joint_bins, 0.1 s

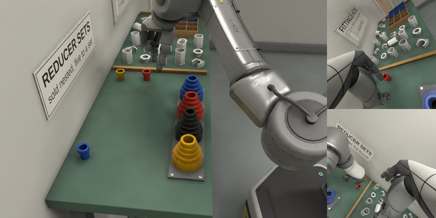R joints 106 51 -60 100 -99 97 -109, 558 -45 314, 0 0 -100, 100 0 0, 104, tips 9 -10 133, 25 112 135, 7 113 135, -11 113 131. L joints 62 38 -42 107 70 -78 -2, 662 40 89, 11 4 -99, -35 94 0, 19, tips 15 -26 134, 17 -75 135, 7 -47 80, -11 -43 71. Torso joints 651. Camera 631 741 469, 2 -79 -61, -100 -2 0

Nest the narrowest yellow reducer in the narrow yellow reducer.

128 128 128 128 128 128 128 255 128 128 128 128 128 128 128 128 128 128 128 128 134 120 124 109 126 134 113 46 128 128 128 128 128 128 128 128 128 128 128 128 128
